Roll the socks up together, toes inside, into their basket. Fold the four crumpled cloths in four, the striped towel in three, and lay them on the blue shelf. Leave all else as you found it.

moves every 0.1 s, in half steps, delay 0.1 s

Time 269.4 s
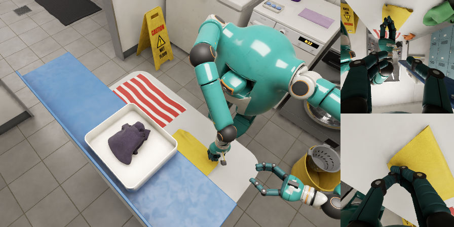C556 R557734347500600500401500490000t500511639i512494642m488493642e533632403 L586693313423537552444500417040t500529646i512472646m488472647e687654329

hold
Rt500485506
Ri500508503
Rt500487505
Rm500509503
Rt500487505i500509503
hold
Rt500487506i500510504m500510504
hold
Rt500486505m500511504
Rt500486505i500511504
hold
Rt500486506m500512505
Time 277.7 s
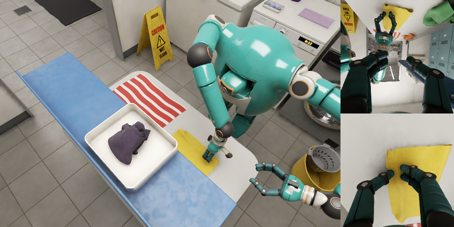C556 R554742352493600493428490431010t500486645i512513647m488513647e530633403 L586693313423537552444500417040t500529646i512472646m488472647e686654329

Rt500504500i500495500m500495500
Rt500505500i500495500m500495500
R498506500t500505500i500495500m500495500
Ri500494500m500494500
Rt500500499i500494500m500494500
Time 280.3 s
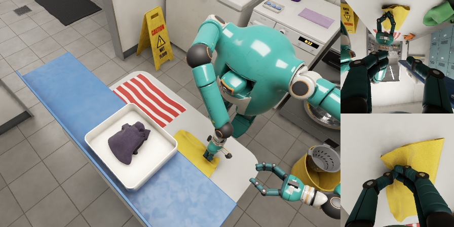C556 R553742351493600493428490431000t500494645i512502645m488503646e530634403 L586693313423537552444500417040t500529646i512472646m488472647e687654329

R494480497
R496478496
R496476496
R494476497
R494476497
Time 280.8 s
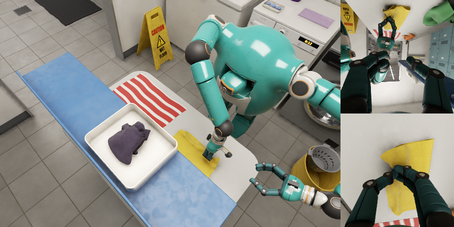C556 R552736350493599493428490431000t500495645i512502645m488503646e528631405 L586693313423537552444500417040t500529646i512472646m488472647e687654329

R494478497
R496480496
R496484496
R496486496
R498492498
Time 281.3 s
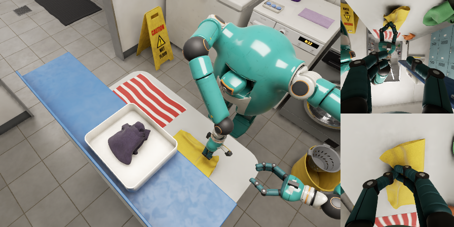C556 R550731350493599493428490431000t500495645i512502645m488503646e527628406 L586693313423537552444500417040t500529646i512472646m488472647e687654329

hold
hold
hold
R494490501498500500500
R486480502496498500500e495478511
R482472502
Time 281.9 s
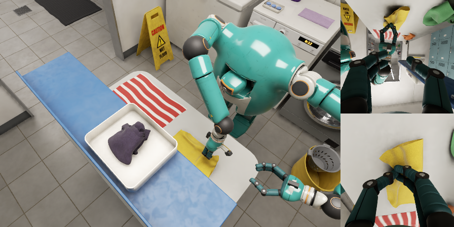C556 R550730349493599493428490431000t500495645i512502645m488503646e526627407 L586693313423537552444500417040t500529646i512472646m488472647e686654329

R482472502498498498500
R480468502498498498500
R478466502496498500500
R478460502496500500500
R476458503496498498500
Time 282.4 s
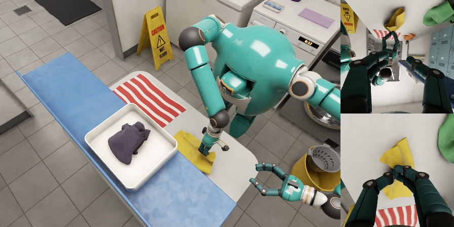C556 R544721350493599489430488430000t500494645i512501645m488503646e522621412 L586693313423537552444500417040t500529646i512472646m488472647e686654329

R474454503496498498500
R472452505496498498500e479472530
R472448505496496496500e476470537
R474448505494492497500
R474450505494490497500
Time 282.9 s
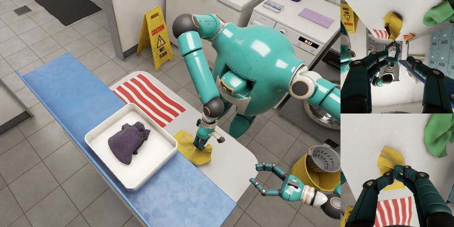C556 R538708351495599485431486429000t500495645i512501645m488503646e516614420 L586693313423537552444500417040t500529646i512472646m488472647e687654329

R474448505493490495500
R474452505493492495500
R478456504495492494500
R480458504496492496500e481488530
R482462504496492496500e483488528
